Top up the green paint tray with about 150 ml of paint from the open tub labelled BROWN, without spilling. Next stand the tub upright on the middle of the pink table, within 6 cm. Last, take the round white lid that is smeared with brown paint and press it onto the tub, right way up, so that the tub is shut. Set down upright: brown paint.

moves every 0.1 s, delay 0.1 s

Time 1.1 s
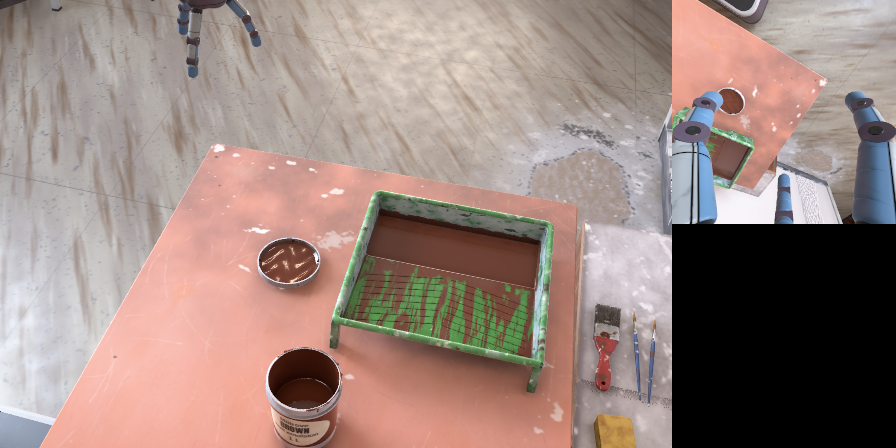C545 R445686548500600500525500597142t500418647i571541647m429541647e427624531

hold
R500501500
R500506500e500506500
R500512500e500512500
R500520500e500520500
R500526500e500524500
R500533500e500528500
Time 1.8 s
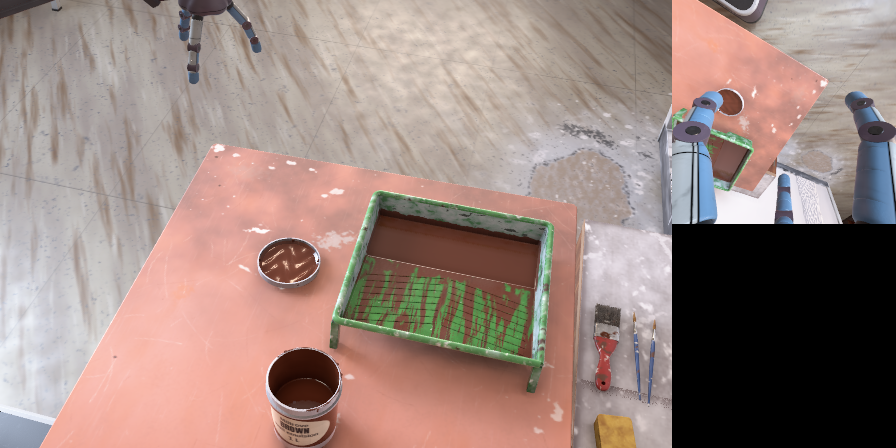C545 R445690548500600500525500597142t500418647i571541647m429541647e427628531

R500535500e500529500
R500535500e500528500
R500535500e500528500
R500535500e500528500
R500534500e500528500
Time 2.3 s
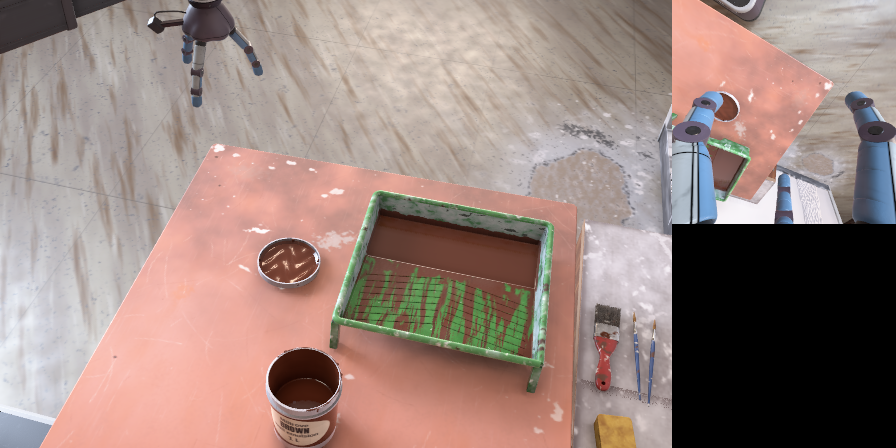C545 R445703548500600500525500597142t500418647i571541647m429541647e427640531

R500535500e500528500
R500535500e500528500
R500535499e500528500
R500535499e500528500
R500534499e500528500
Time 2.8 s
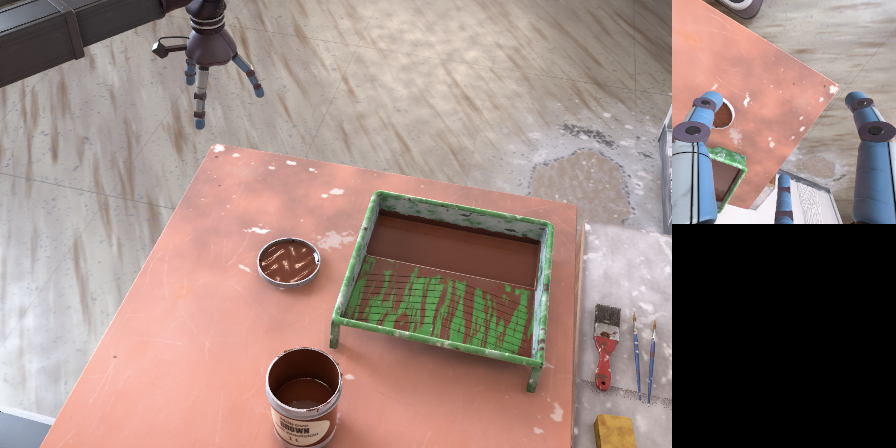C545 R445715548500600500525500597142t500418647i571541647m429541647e427653531

R500535500e500528500
R500535500e500528500
R500533500e500528500
R500529500e500528500
R500523500e500523500
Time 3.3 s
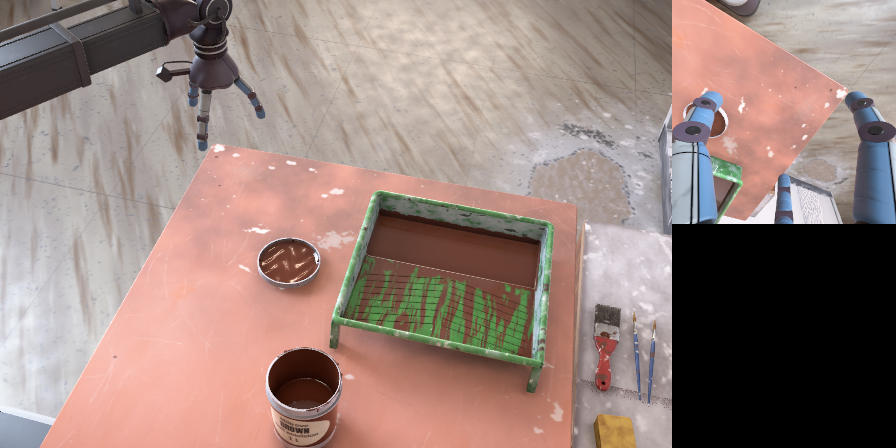C545 R445728548500600500525500597142t500418647i571541647m429541647e427665531

hold
hold
hold
R504500489
R508500476
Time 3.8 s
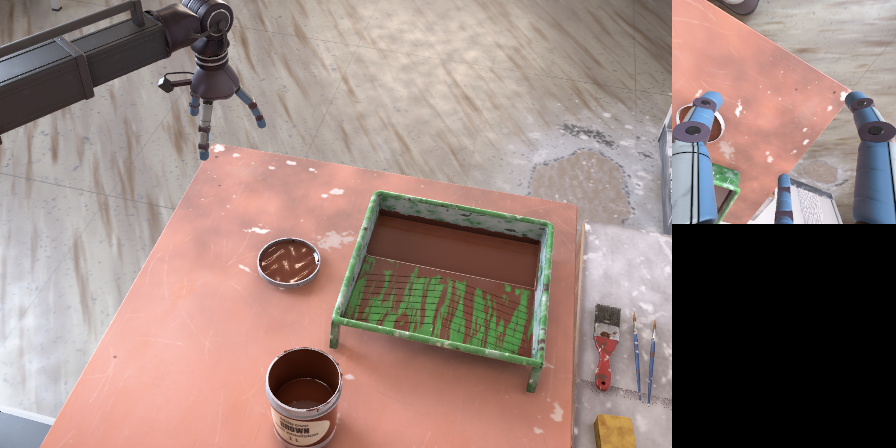C545 R445732548500600500525500597142t500418647i571541647m429541647e427671531

R513500459
R516500447
R519500441
R520500439
R520500439
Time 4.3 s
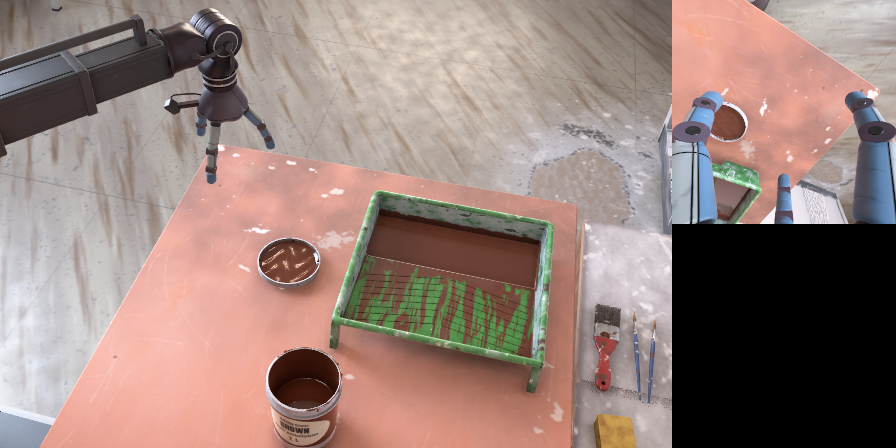C545 R452733529500600500525500597142t500418647i571541647m429541647e431671517

R519499439
R519499438
R520500438
R520500438
R520500439
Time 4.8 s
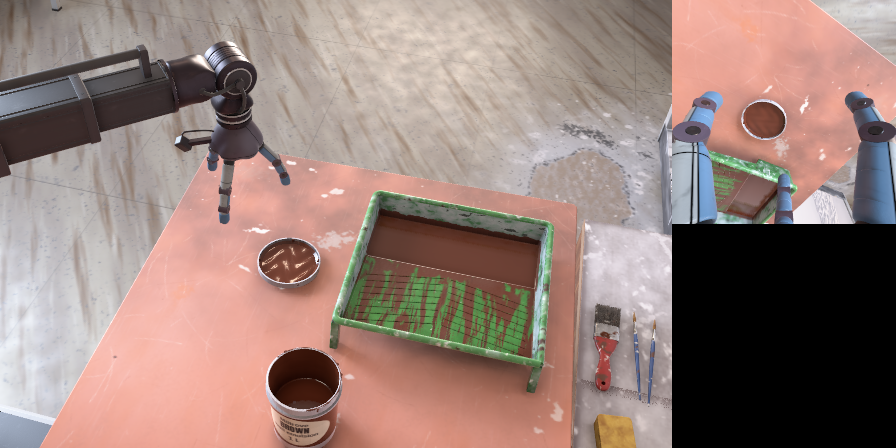C545 R461732503500600500525500597142t500418647i571541647m429541647e438671494

R519500439
R520500439
R520500439
R520500439
R520500439
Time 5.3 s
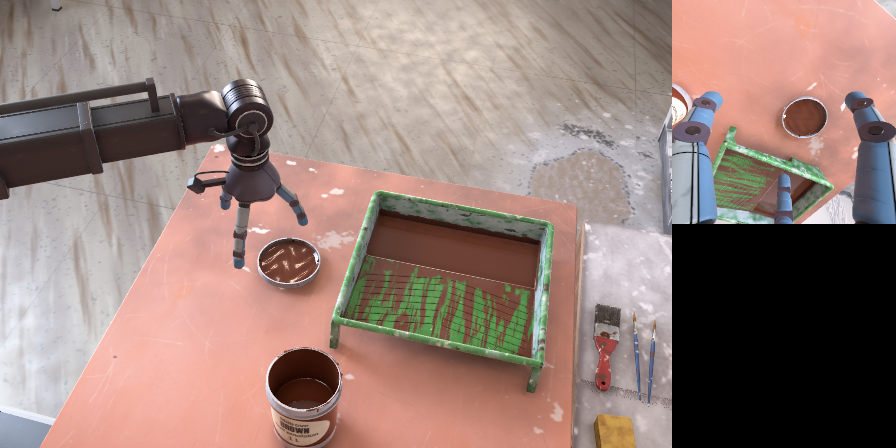C545 R471732475500600500525500597142t500418647i571541647m429541647e447671467

R519500438
R520500438
R520500438
R520500439
R520500439
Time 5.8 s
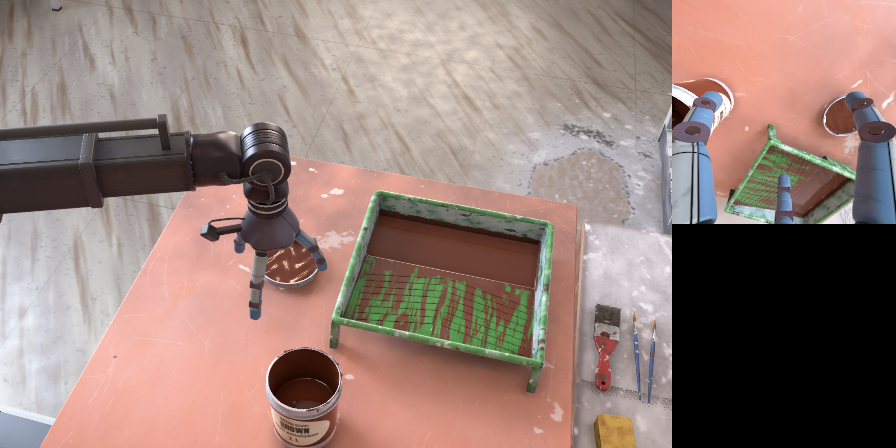C545 R479732451500600500525500597142t500418647i571541647m429541647e453671450

R519500439
R520500439
R520500439
R519500440
R516500449
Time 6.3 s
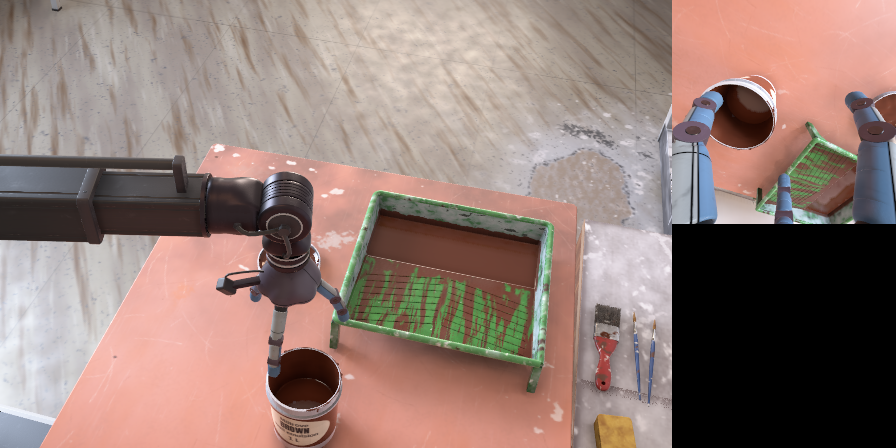C545 R488732425500600500525500597142t500418647i571541647m429541647e462671428

R512500462
R507500479
R503500491
hold
hold
